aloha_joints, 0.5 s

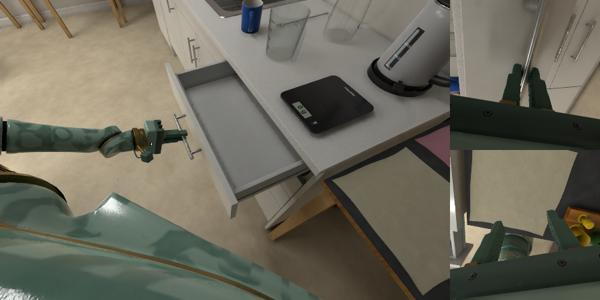R joints -11 134 17 115 -77 77 25, 423 -336 1072, 1 0 -100, -25 -97 0, 61. L joints 13 76 -54 104 -134 -23 -71, 428 318 804, 70 -60 -38, -28 25 -93, 12. Torso joints 301. Base. Head 25 58. Camera 144 29 1322, 48 22 -85, 42 -91 0
[0.222, 1.334, -0.943, 1.823, -2.332, -0.403, -1.245, 0.11, -0.198, 2.343, 0.291, 2.011, -1.339, 1.352, 0.436, 0.55, 0.301, 0.000, 0.000, 0.000, 0.435, 1.013]

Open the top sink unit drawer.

[0.179, 1.369, -0.932, 1.830, -2.294, -0.454, -1.258, 0.00, -0.196, 2.342, 0.289, 2.014, -1.340, 1.352, 0.437, 0.55, 0.301, 0.000, 0.000, 0.000, 0.435, 1.013]
